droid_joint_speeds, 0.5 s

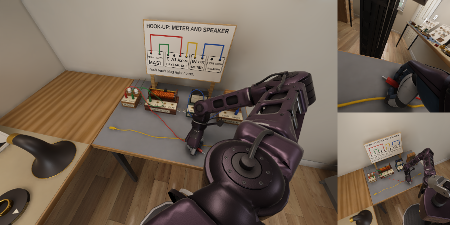R joints 81 95 -122 111 115 -62 -92, 194 -340 -3, -25 -7 -96, -10 99 -5, 13, tips 14 21 91, 15 57 91, 5 37 62, -9 34 55, -18 34 49. Torso joints 646. Base. Head -46 49. Camera 104 -58 562, 46 -47 -75, -72 -70 0

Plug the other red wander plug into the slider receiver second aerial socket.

[0.00, 0.00, 0.00, 0.00, 0.00, 0.00, 0.00, 0.94, 0.002, 0.011, 0.001, 0.001, -0.015, 0.000, 0.000, 0.000, 0.000, 0.000, 0.000, 0.000, 0.000, -0.001, 0.003, 0.000, 0.000, 0.000, 0.000, 0.00, 0.00]
